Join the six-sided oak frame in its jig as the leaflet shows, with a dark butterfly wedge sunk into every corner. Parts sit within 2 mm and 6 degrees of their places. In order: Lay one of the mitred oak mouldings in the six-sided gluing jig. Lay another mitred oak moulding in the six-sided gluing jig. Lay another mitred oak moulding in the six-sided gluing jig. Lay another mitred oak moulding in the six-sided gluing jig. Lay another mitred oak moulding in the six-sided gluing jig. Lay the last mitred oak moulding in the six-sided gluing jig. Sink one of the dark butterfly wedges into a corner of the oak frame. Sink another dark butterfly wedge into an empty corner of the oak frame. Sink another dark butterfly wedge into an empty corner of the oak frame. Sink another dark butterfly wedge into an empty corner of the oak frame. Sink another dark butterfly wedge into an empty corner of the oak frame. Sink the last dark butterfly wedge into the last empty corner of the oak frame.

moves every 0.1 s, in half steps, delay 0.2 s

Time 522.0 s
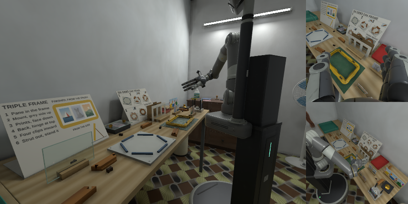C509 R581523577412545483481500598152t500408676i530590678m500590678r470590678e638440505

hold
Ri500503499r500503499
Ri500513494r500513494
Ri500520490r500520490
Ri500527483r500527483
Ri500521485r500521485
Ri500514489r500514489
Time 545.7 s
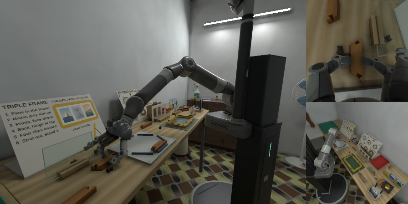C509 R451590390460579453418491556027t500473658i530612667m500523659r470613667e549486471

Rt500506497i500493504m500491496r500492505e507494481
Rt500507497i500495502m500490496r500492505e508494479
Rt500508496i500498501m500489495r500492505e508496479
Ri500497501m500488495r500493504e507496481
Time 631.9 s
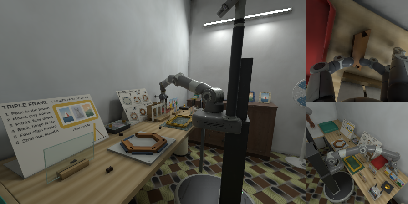C509 R530590675501600505519495598011t500480653i530608670m500515655r470607671e558505578

R502510501i500496503m500496500r500500499
R502502501i500495503r500499500
R503492499498498499500t500500502m500499501r500498501
R503484499t500495503i500503498m500505503r500505497
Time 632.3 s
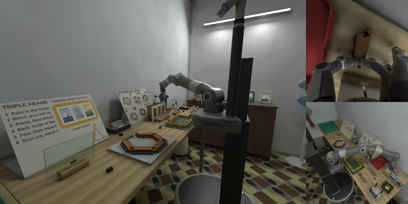C509 R530590675501600505519495598001t500486653i530605672m500510655r470603673e558504578

R501480498t500486504i500515490m500515504r500516490
R498486499t500481503i500516489m500521504r500516489
Rt500484502m500518502r500514490
Ri500509493m500510501r500510492
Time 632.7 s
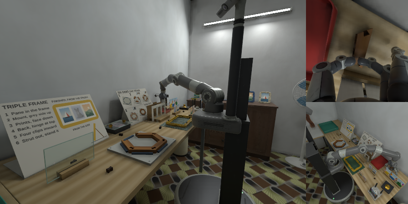C509 R530587674501600504518496598010t500482656i530608670m500515658r470608670e558503578

Ri500508493r500507494
Rt500498500
hold
R500498500501500503500r500502498
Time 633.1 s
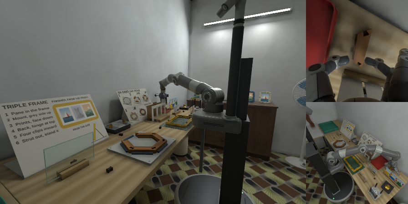C509 R530586675501600504518496598041t500467658i530621660m500531660r470623658e558503578

R496492505503502508500
R489486508505506518500
R486488511506508525500r500503497
R485490513509508528500
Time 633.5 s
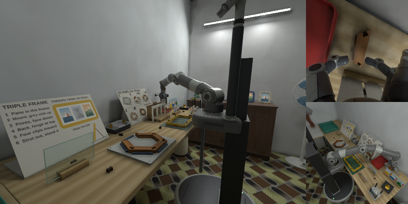C509 R529586675499600505519495598043t500466658i530625657m500532660r470623659e559502578

R485494513510506527500
R486496511509506524500
R488500507507506519500
R494502504504504511500
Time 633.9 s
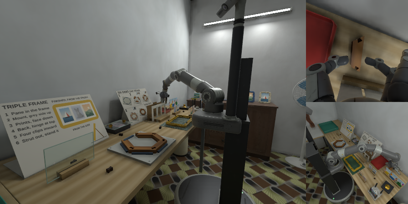C509 R526584678480597511525494597043t500466658i530625657m500532660r470623659e563494577

R499500502502502505500
R499500502
hold
hold
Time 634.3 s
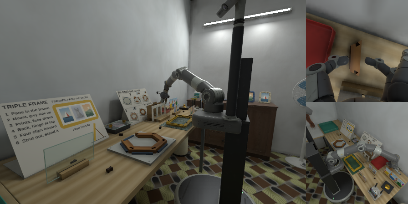C509 R524584679472595515529493596043t500466658i530625657m500532660r470622659e565491576

R499508497
R499516497500498500500
R498518499
R500514500t500502500m500499500r500502498
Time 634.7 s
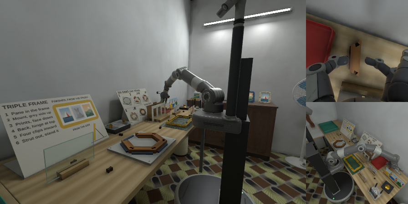C509 R524584679471595515529493596043t500466658i530625657m500532660r470622659e566491576

R500512500t500504499i500498502m500496499r500501499
R499514502t500504500i500500499m500497500r500502498
R501512503t500502500i500499500m500498500
R501506503t500504499i500496503m500495498r500501499
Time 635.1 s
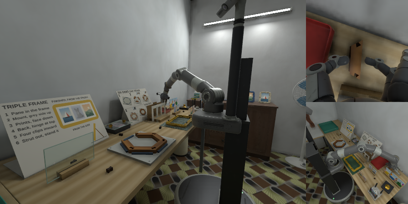C509 R524588679471595515528493596040t500467658i530625657m500530660r470622660e565492577

R502504501t500499500i500501499m500499500r500503497
R500506500t500502499i500499501m500495499r500502498
R500506500t500503499i500496504m500495499r500499501
Ri500495504m500496499r500498501
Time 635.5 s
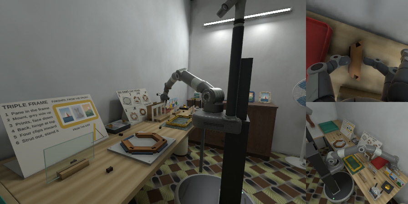C509 R524590680471595515528493596033t500470657i530622659m500526659r470620661e565494578

Rt500501501i500503498m500503501r500505496
Rt500501500i500504497m500498500
Rt500503499i500497502m500493498r500498501
Rt500506498i500493506m500489496r500492506
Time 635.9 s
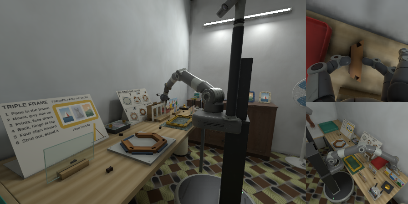C509 R524590680471595515528493596030t500472657i530622659m500525659r470621660e565494578

Rt500505498i500492506m500492497
Rt500504499i500492506m500495499r500492506
Rt500505499m500494499r500492505
Ri500493505r500492505
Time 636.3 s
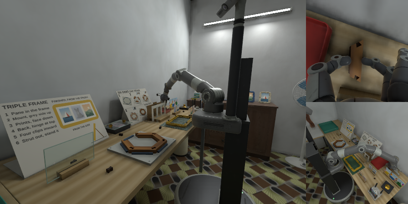C509 R524590680471595515528493596026t500472657i530617664m500522658r470616664e565494578

Rt500506498m500493498r500492505
hold
Re511500505
Re520498509
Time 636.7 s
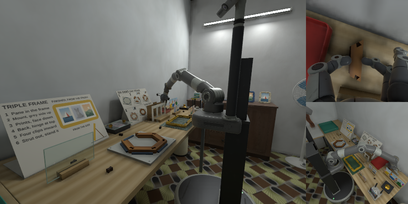C509 R524590680471595515528493596026t500473658i530608670m500522659r470606670e565494578

Re526496510
Rm500492497r500498501e528496511
Re528498511
Re526500510
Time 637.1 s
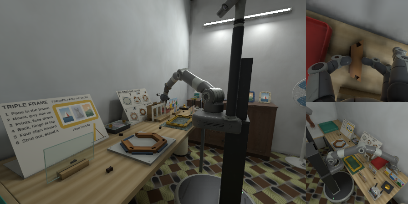C509 R524590680471595515528493596026t500473658i530607670m500522659r470603672e569493579

Re526502510
Re528502511
Re529504514
R501498498t500504498m500494498
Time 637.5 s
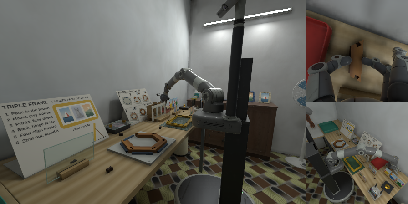C509 R524590680471595515528493596026t500473658i530607670m500522659r470602673e575492581

R499484493504500502500t500503499i500502499m500496499r500503498e516478494
R497466483507502503500i500503497r500506497e518452480
R495450469511506505500t500504499i500504497m500495498r500506496
R489442453516508508500m500494498r500503498
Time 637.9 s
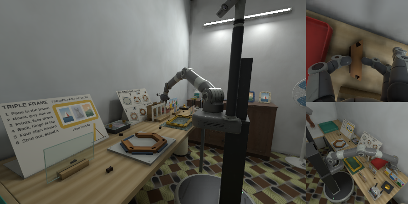C509 R523589679471594516528492596026t500473657i530608670m500522659r470602673e579490581

R485438438520508509500t500505498i500496502m500493497r500497501
R486436427524510511500t500504498i500494504m500494498r500493504
R484434415524512511500i500493504r500493504
R482434406524512511500i500494504r500494503
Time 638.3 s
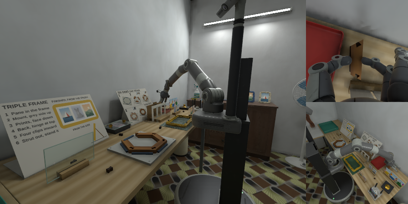C509 R521575668466589532535480592025t500474658i530608669m500522660r470606670e584466564

R481434398523510513500i500495503m500493497r500496502
R480436391521508512500t500505498i500495502m500492497r500496502
R479440389515502509500t500506498i500497501m500491496r500497502
R478444388510498507500t500506497i500497501m500490495r500497502
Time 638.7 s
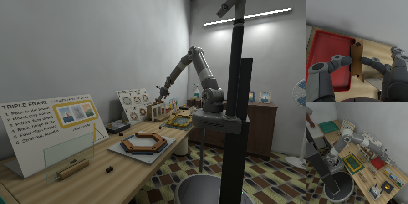C509 R517562650462579548544469584025t500474658i530602673m500522660r470599674e586451546

R478452386505492504500t500507497i500496502m500489495
R477458383500486504500m500488494r500498501
R476464383497482501500
R471472383496478500500
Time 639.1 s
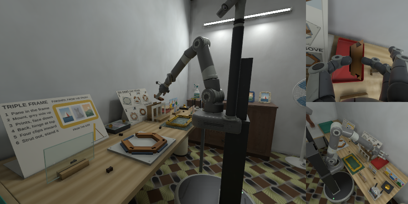C509 R513549625457571555546464581025t500474658i530598675m500522660r470596676e589441523

R464478379495476497500
R463482381495476497500
R457488380496474498500
R454494381498474499500
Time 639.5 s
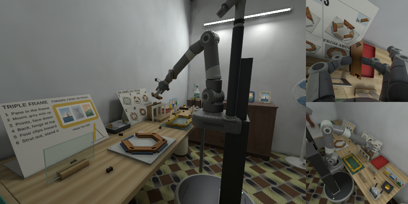C509 R506542595448572547532466588025t500474658i530595676m500522660r470595676e599437502

R451498382498474499500e511500457
R450500380498474499500
R451506382498474499500
R454512381498474499500i500499500m500489495r500499500
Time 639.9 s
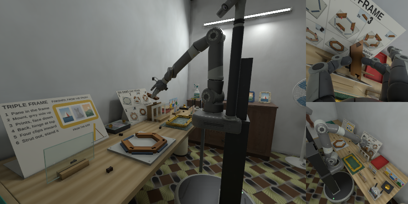C509 R498541572442572538517466592025t500474658i530595676m500522660r470595676e602437494

R458516383499474502500
R459518381499474502500m500490495
R466520393497476501500m500489494
R472520405497478501500m500488494
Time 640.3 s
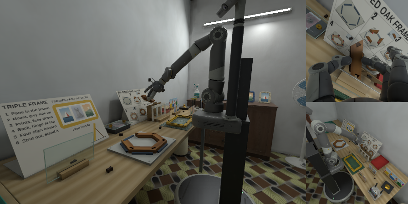C509 R487544543435572525497465594025t500474658i530594676m500522660r470594677e604437490

R475518413497480501500
R476518418498480499500m500489495
R481520423497480496500t500506497m500490495
R481520423496480498500t500505498i500499501m500492496r500499500
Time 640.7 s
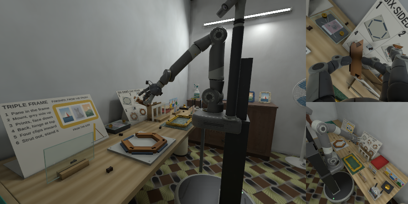C509 R482548524432572515484466593025t500474658i530594676m500522660r470594676e603436494

R482522416497480496500i500499500
R481524409497478496500t500503498i500499500m500494497r500501500
R484524422497480496500t500504498i500502499r500502499
R490516447499486497500
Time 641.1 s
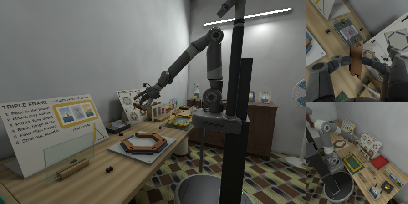C509 R477554506433574504470468590025t500474658i530594677m500522660r470593677e597437497

R494508466498490499500m500493497
R495506473498492499500m500494497
R494506475499492497500r500501500e489502495
R497508474499492497500i500501499r500502500e488502488
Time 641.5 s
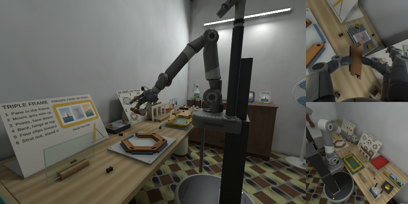C509 R475558493435576496459469586025t500473658i530595676m500522660r470595676e592437499

R497508470499492497500i500502499r500502499
R496510467499492497500
R495510469502492496500
R495510469502490496500
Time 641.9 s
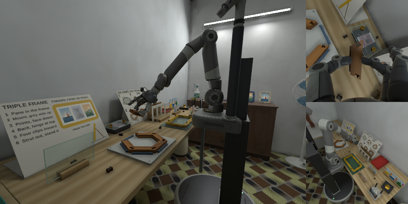C509 R474560488436577493455470584025t500473658i530596675m500522660r470597675e589438498

R493516459501488494500
R492520452500486491500
R492518447501486489500e470508479
R492520446501484487500
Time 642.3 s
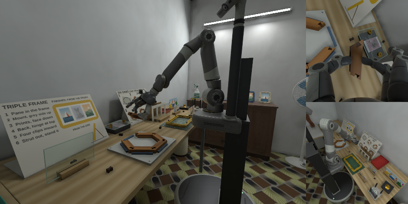C509 R473563480439579488447471580025t500473658i530597675m500522660r470597675e584439497

R487530428503478484500
R484540411503472479500
R486540412504470478500
R488534426504474478500
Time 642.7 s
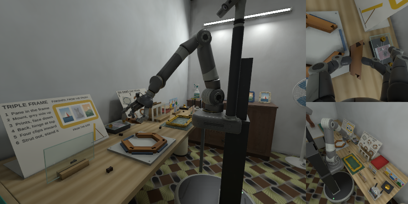C509 R471568467450584482434476572025t500473658i530597675m500522660r470597675e576441491

R490528440503478479500t500505498i500499501m500493496r500499501
R492524452501482483500i500498501m500491496
R493518463502486486500m500493497r500498501
R497512474502490490500t500504498m500494497
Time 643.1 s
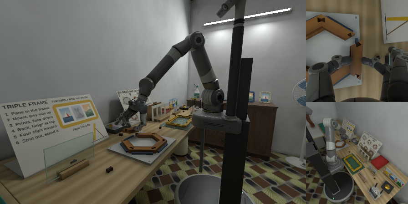C509 R469577450469592477418487556025t500473658i530597675m500522660r470597675e562447482

R498508486500494496500i500501500r500501500
R499502497i500502499
Rr500502499
hold
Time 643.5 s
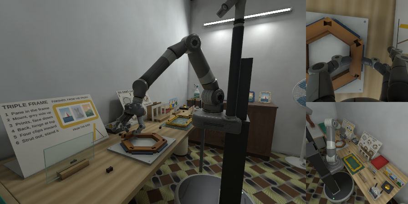C509 R468580444478595476413493549025t500473658i530596676m500522660r470596676e557451479

R500498500501500498500
R496496503503502495500
R491494505502502492500
R492498503503502488500
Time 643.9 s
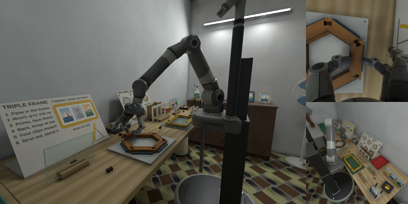C509 R468580444479595476413493549025t500473658i530597675m500522660r470597675e556451479

R496504503504502486500
R500510500504502491500
R500510500
R500510500500500500500
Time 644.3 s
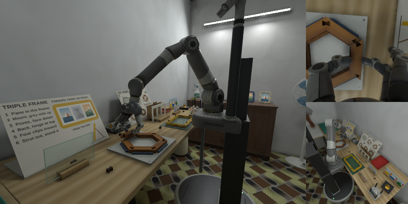C509 R466580444486597478414499551025t500473658i530597675m500522660r470598675e553454477

R503510499
R505510498
R506508496
R504508497
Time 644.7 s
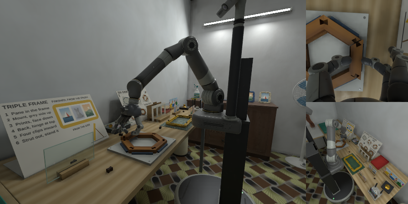C509 R466582444488597479414500551025t500473658i530597675m500522660r470598675e552455476

R502508501
R500508500
R500508500
R500508500
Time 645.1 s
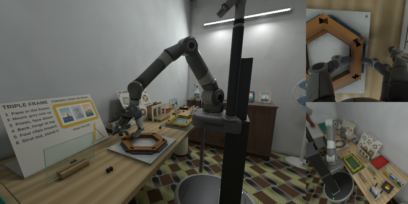C509 R467584444488597479414500551025t500473658i530597675m500522660r470598675e551455476

R502508501
hold
hold
Rt500503499m500496498
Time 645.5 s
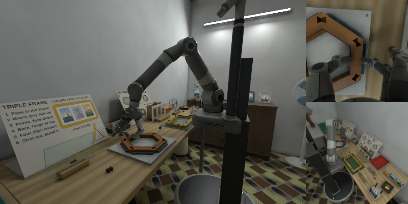C509 R467586444488597479414500551025t500473658i530597675m500522660r470598675e550456476

Rt500501500m500499500
R500502500t500499500m500501500
Rt500497500m500502500
Rt500496500m500504500
Rt500495500i500502499m500506500r500502499
Rt500496500i500514492m500506500r500514492
Ri500517490r500517490
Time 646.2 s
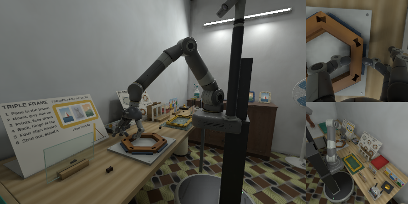C509 R467586444488597479414500551031t500471658i530597675m500524660r470598675e550456475

Ri500516490r500516490
Ri500513491m500501500r500513491
Rt500497500i500510492m500504500r500510492
R500496500i500507494
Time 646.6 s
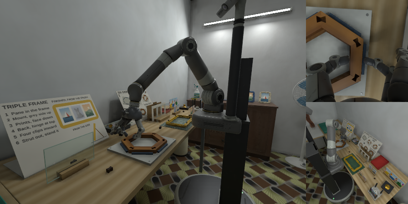C509 R467586444488597479414500551039t500468658i530615665m500529660r470615664e550456475

R500492500r500504497
R500480500
R499468502502496501500i500501499
R497466505505486504500i500501499
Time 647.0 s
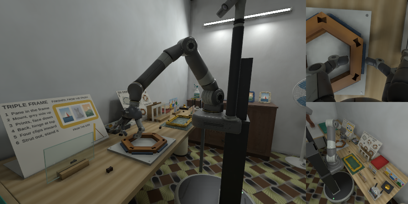C509 R467585444488597479414500551044t500465658i530623658m500533660r470624657e551456476

R494470513507474508500
R492480518508462511500
R491486520509454513500t500507500m500495500
R489490524512448512500
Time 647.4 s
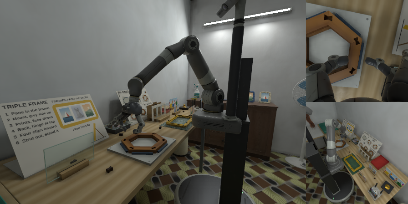C509 R466578446486597481408494538045t500465658i530624657m500533660r470625657e554453477

R486488525513442510500m500495500
R484488525511440510500t500504500m500495500
R481492526512442508500t500499499i500499501m500498499r500499501
R478502527514442504500t500502499i500496504m500495498r500496504
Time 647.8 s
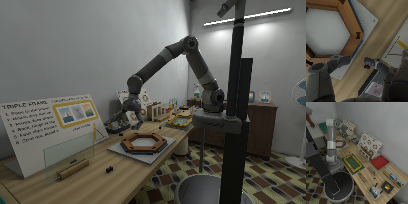C509 R464576451485597483401484496034t500471658i530624657m500528660r470625657e554452482

R478510527513442501500t500499500i500500501m500499500r500499500
R476516528513442501500t500502499i500497502m500495499r500499501
R476520528513442501500t500499500i500502498m500501501r500503497
R477522527512444499500t500503499i500501499m500497499r500503497
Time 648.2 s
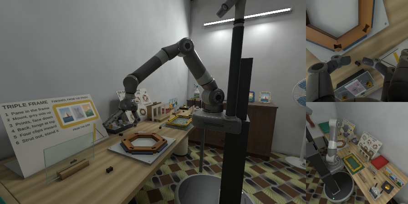C509 R459577457489598486414483451029t500472658i530624658m500524659r470621660e549455486

R477522527512448497500t500501500i500505496m500502501r500504496
R478518523511454496500t500501501i500505496r500505496e470528499
R480514519511460496500t500500501r500503497
R482510514508466497500r500503497
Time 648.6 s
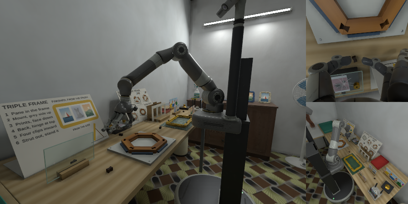C509 R454581463495600491442490419027t500473657i530623659m500523659r470621660e541461489

R484506515508472497500
R490504513508480497500
R493502506505486498500
R496500503503492499500
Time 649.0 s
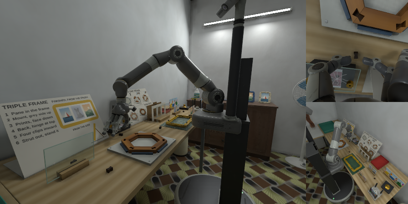C509 R450583467499600497463497407028t500473658i530623658m500525660r470624657e535466489

hold
hold
R500502500t500501500
R498510499t500505500m500496501
R496520498499500502500
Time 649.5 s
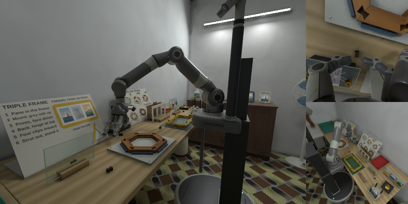C509 R450583467500600499468499405028t500473658i530623658m500525660r470624657e534467489

R496526498t500501500m500499500
R498526499t500501499i500500499m500497498r500499501
R498522499t500501500i500501498m500498500r500501500
R498516499t500500499i500502498m500497499r500499501
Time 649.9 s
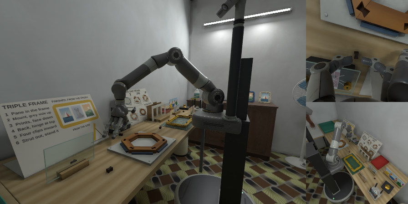C509 R449587467499600498468498405022t500477658i530623658m500522660r470624657e533469489

R500512500t500503499i500501499m500494498r500495504
R500508500t500501500i500505496m500499500r500499500
Rt500503499i500503498m500497499r500501499
Rt500500501i500505496m500503502r500509492
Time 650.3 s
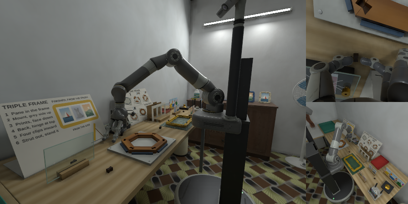C509 R449591467499600498468498405018t500477657i530620661m500518659r470621660e531471488

Rt500503500i500503497m500497501r500506494
Rt500504500
Rt500505500m500495500
Rt500504500m500495500
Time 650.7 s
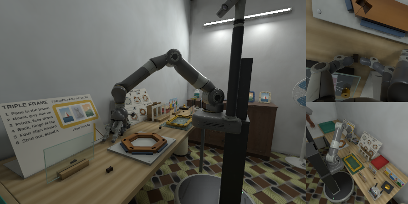C509 R448592467499600498468498405015t500479658i530623658m500517660r470622659e531471488

Rt500504500m500495500
Rt500504500m500495500
Rt500500499m500498498
Rt500502498i500501499m500494496r500502498
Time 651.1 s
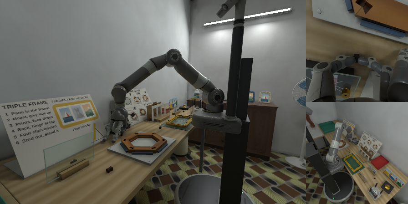C509 R448592467499600498468498405006t500484658i530621660m500512660r470619662e531471488

Rt500504497i500496503m500491494r500498502
Rt500505497i500493506r500495504
Rt500506497i500493505m500491495r500494504
Ri500495504r500494504
